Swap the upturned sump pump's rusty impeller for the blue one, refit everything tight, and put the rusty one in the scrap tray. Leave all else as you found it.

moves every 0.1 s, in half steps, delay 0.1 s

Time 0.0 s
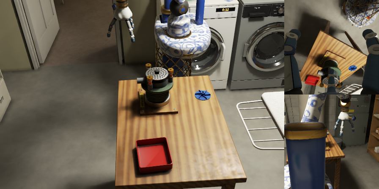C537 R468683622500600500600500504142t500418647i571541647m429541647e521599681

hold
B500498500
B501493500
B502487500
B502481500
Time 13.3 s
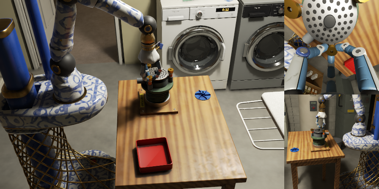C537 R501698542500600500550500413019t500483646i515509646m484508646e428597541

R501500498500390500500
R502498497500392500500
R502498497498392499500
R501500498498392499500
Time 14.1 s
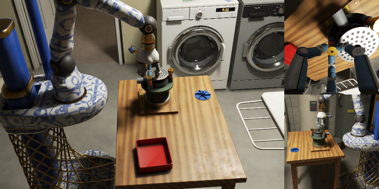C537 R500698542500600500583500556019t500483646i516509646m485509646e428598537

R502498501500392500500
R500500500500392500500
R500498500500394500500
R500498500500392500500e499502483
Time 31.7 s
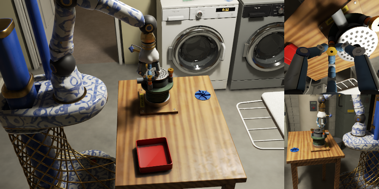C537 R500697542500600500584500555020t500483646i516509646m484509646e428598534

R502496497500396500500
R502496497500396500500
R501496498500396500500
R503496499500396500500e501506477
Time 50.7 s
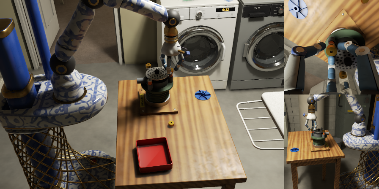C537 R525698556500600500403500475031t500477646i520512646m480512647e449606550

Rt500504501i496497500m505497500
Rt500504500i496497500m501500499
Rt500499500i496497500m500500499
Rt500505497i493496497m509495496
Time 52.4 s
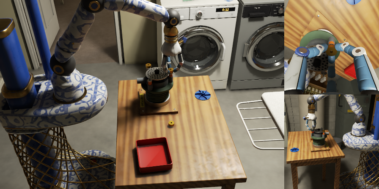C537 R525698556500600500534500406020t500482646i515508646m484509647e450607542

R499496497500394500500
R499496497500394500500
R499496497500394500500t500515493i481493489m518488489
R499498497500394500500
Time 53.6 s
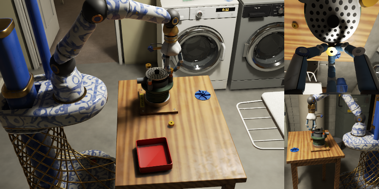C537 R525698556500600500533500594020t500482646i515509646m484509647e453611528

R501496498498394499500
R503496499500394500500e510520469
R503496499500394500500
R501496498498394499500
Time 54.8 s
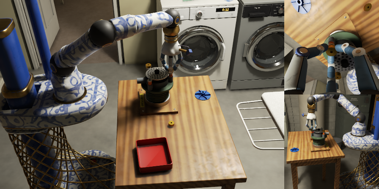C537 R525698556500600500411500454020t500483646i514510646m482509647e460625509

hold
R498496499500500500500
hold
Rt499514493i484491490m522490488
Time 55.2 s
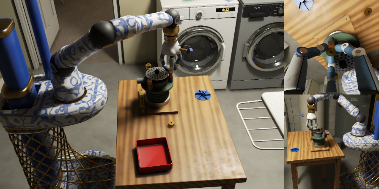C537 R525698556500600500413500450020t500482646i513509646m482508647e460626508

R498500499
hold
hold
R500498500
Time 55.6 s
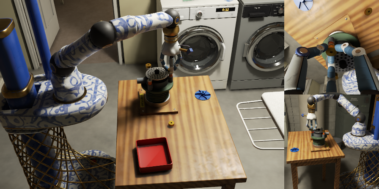C537 R525698556500600500413500451020t500482646i514509646m483509647e460626508

R500500500
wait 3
R498498499t499513494i484492491m521490489
R498496499500502500500t500506497i492496496m510495495
R499494497500506500500t500500499i500501500m500500501
R499494497500508500500t500499500i501501500m499500500
R500496500500516500500t500499500i501501500m499501500
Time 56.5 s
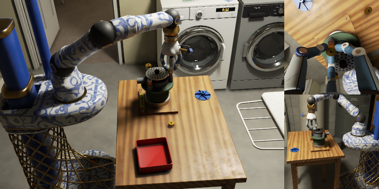C537 R525698556500600500412500452021t500481646i515509646m482509647e460626508

R500498500500540500500t500499500i502501500m499501499
R500498500500566500500t500497500i503502500m498501499
R499500502500588500500t500495500i505503500m496502499
R499500502500600500500m496502499
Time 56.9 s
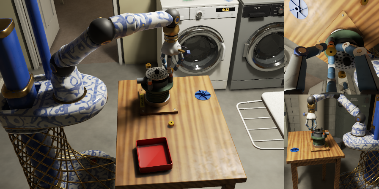C537 R525698556500600500402500481026t500479646i517510646m480511647e459623511

R500500500500602500500i504502500m498502499e491478522
R500498500501604498500m500501500
R500500500501604498500m501500500
R500500500502604501500
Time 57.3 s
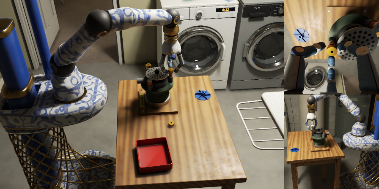C537 R525698556500600500417500555035t500475646i521513646m477513646e456618516

R500500500502604501500
R500500500500604500500
R499498502500604500500e492486523
R500498500500604500500
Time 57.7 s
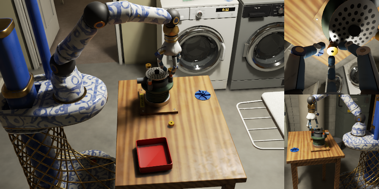C537 R525698556500600500482500598035t500475646i522513646m478513646e454613523

R500500500502604501500
R500500500502604501500
R500500500500604500500
R500498500500602500500
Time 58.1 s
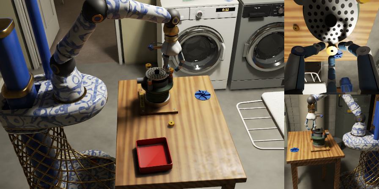C537 R525698556500600500558500582035t500475646i522513646m478513646e453610529

R500498500500604500500
R500500500501604498500e494494517
R500500500501604498500
R498500499500604500500
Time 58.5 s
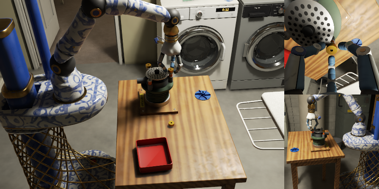C537 R525698556500600500599500516035t500475646i522513646m478513646e451608534

R499500502500604500500
R500500500502604501500
R498500499502604501500
R500500500500604500500
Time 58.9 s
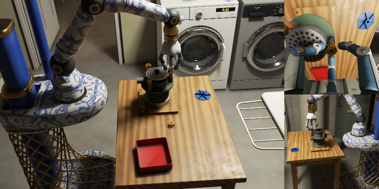C537 R525698556500600500580500440035t500475646i522513646m478513646e450607539

R500498500500604500500
R500498500500604500500
R500500500500604500500e498498511
R500500500500604500500
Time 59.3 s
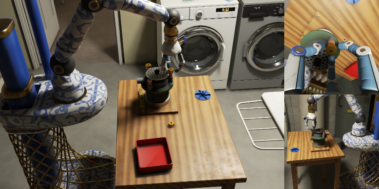C537 R525698556500600500513500401035t500475646i522513646m478513646e450606544

R501500498500604500500
R500500500500604500500
R499500502500604500500
R500500500500596500500
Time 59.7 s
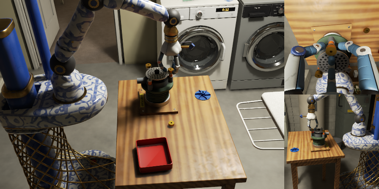C537 R525698556500600500438500422035t500475646i522513646m478513646e449606547

R500500500500560500500
hold
hold
hold
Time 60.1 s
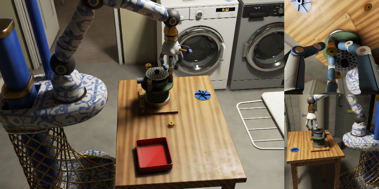C537 R525698556500600500409500458035t500475646i522513646m478513646e449606549

Rt500505500i497498500m504498500
hold
Ri497498500m504498500
Rt500505500i497498500m504498500
Rt500505500i497498500m504498500
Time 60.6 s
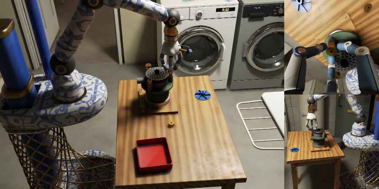C537 R525698556500600500410500457027t500480646i519511646m481511646e449606549

Rt500499500i497498500m504497500
Rt500499500i497498501m499500500
Ri499499500m499500499
Rt500508497i494497497m508496496
Rt500513495i488493493m515492493
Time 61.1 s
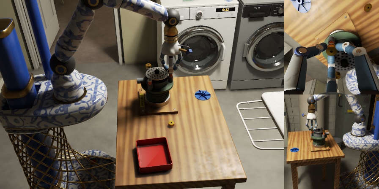C537 R525698556500600500410500457024t500480647i516509647m482510647e449606549

R500498500500478500500t500513495i488493493m515491493
R498498499500434500500
R498498499500406500500t500511495
R498498499500398500500t500512494i488493493m515491492
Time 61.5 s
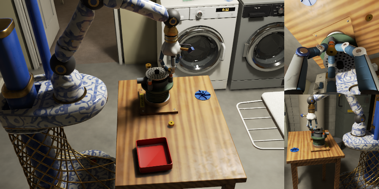C537 R525698556500600500428500431020t500482647i515508646m484509646e449606548

R498498499498394499500t500514493i486493492m517491491e502500478
R498498499498394499500t500515493i484492491m519490490
R499498497500396500500t500516492i483491490m519489489
R499498497500396500500
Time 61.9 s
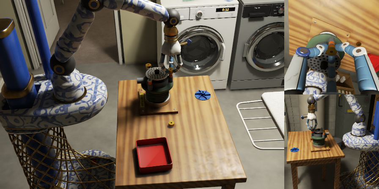C537 R525698556500600500499500400020t500482646i515508646m484510646e450606544

R499498497500396500500i483492490
R499496497500396500500
R499496497498394499500
R500496496498396499500e503506473
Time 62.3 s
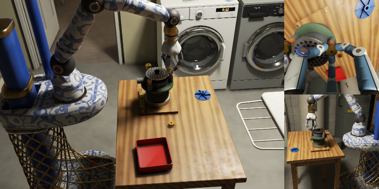C537 R525698556500600500571500429019t500482646i516508646m484509646e450607541

R500496496500396500500
R500496496500396500500
R502496497498396499500
R502496497500396500500
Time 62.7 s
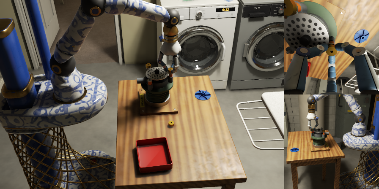C537 R525698556500600500600500501019t500482646i516508646m485510646e451608536

R502496497500396500500
R502496497498396499500
R502496497498396499500i482493490m518488489e507510471
R502494497500396500500
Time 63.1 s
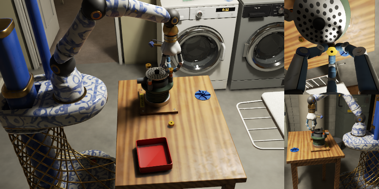C537 R525698556500600500570500572020t500483646i516508646m485510646e452609531

R502494497500396500500
R503494499498394499500
R503494499500394500500
R503492499500394500500e509518468
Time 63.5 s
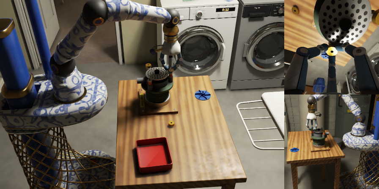C537 R525698556500600500497500600020t500483646i516509646m484510646e453612525

R503492499501396498500e509520468
R501492498500396500500e509518470
R500492500498396499500e508520472
R500492500498396499500
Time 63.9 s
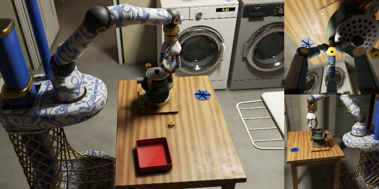C537 R525698556499600500426500568020t500484646i515510646m484510647e455616518

R500490500500396500500t501514493m520487488
R500490500500396500500
R498490499500398500500
R498490499500396500500
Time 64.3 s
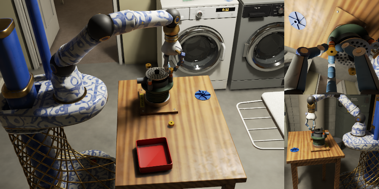C537 R525698556500600500400500495020t500483646i515510646m483510647e458621513

R498492499500420500500
R501500498500462500500i484492492e506514487
hold
Rt500512494i487494494m519490489
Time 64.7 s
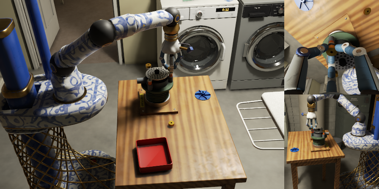C537 R525696556500600500413500450019t500483646i514509645m483510647e460625509

Rt500511495i489495495m517491491
R499490497t500510495i489496495m516491491
R500474496
R504480474500514500500t500511495i487494494m518489490
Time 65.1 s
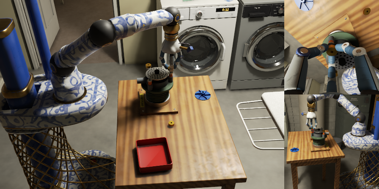C537 R525695556500600500413500451020t500483646i515509646m484510647e459625509

R514506445500540500500t500510496i488495495m516490491
R519528425500566500500t500510495i487495494m517490490
R520540427500588500500t500512494i485494492m519489489
R516546437500600500500t501514493i483493491m520488487e495504490
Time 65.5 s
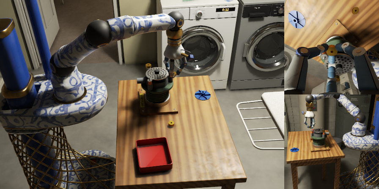C537 R528697543500600500401500486020t500483646i515509646m484510647e457624507

R515552443501604498500i483492490m521487487e498506492
R514558445501606498500i483492491e502504497
R512562451500606500500e509506501
R511566457500606500500e512510503
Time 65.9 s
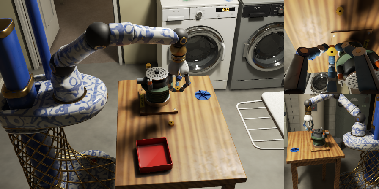C537 R531710530500600501421499562019t500483646i515509646m484510646e457625505

R511570464498604499500e516514505
R508574472500600500500
R505578477500596500500
R503574483500576500500
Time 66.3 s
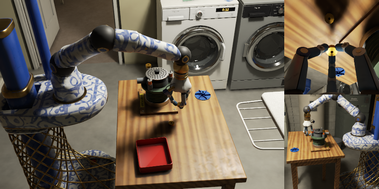C537 R533726523499600500488500599019t500483646i515509646m484510646e461629506

R503566492501546498500
R502552497499522497500
R500536500
R500520500500500500500t501514493i483494491
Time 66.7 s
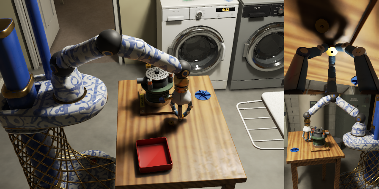C537 R534740521500600500520500598019t500483646i515509646m484510646e465634507

R500506500t501512495i485495493m518489489
Rt501509496i488497495m516490491
Rt501509496
Rt501510496
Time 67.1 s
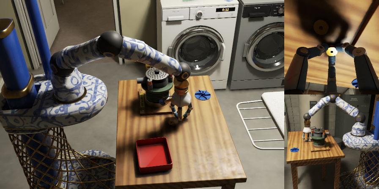C537 R534742521500600500519500598020t500483646i515510646m484510646e466635507

Rt501510496
R500502500
hold
R500500500t501511495m518490490
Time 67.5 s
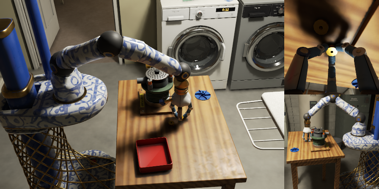C537 R534742521500600500519500598020t500483647i515510646m484510646e466635507

Ri487495494m519489489
Rt501511495
Rt501511495
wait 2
R498498499t501510495i488496495m516491491
Rt500504498i495498498m507496497
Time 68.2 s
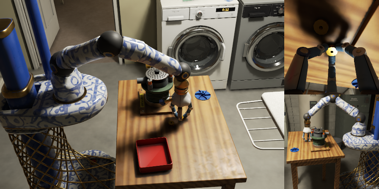C537 R534742521500600500519500598020t500483647i515509646m484510646e466635507

R500498500t500499500i501500500m499500500
Rm499500500
Rt500498500i501501500m499501500
Rt500498500i502501500m499501500
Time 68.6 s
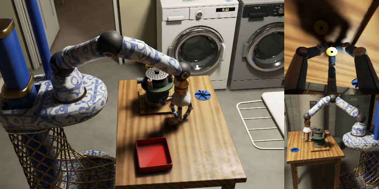C537 R534741521500600500519500598023t500482647i517510647m482511647e466635507

Rt500495500i504503500m497502500
R500496500t500490500i509505500m492504500
R500480500t500491500i507504500
R499462502500506500500i505503500m495502500
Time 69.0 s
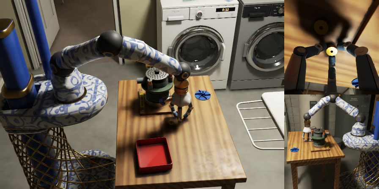C537 R534741521500600500519500598032t500476647i520512646m479513647e466635507

R496444502500534500500
R495436504500564500500
R496440507502586501500i501500500
R495450508502600501500
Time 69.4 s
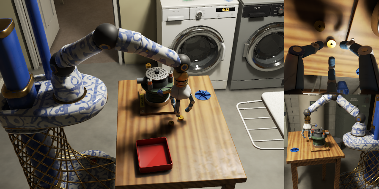C537 R533730521501600500543500590043t500470647i525515647m474515647e462627510

R494456510502604501500
R491460511502606501500e487470532
R491462511502606501500e487472532
R490462512502606501500e486472536
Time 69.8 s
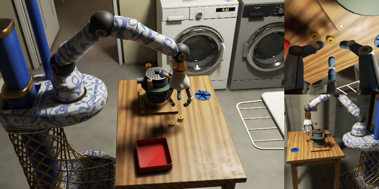C537 R532720524501600500594499533044t500470647i526515647m474515647e459619518

R489462514499606502500e485474535
R488464516499606502500
R487466518502606501500
R485466519502606501500
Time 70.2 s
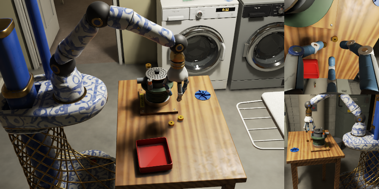C537 R530711527500600499589500454044t500470647i526515647m474515647e456613526

R485468519500606500500
R484468521500606500500
R483470523500606500500
R482472522502606501500
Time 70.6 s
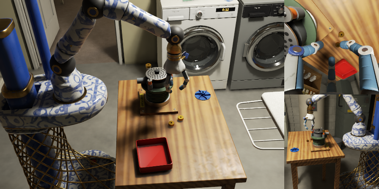C537 R526704531500600500527500404044t500470647i526515647m474515647e451608534

R482472524502606501500
R481474526500606500500
R476472530499606502500
R472470537502602501500
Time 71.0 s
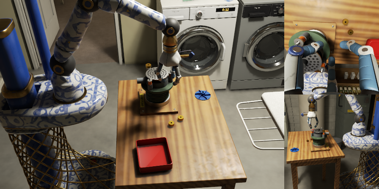C537 R523698537501600500449500414044t500470647i526515647m474515647e446604542

R459464554500578500500
R443456575499550502500
R434460586499526502500
R435474587
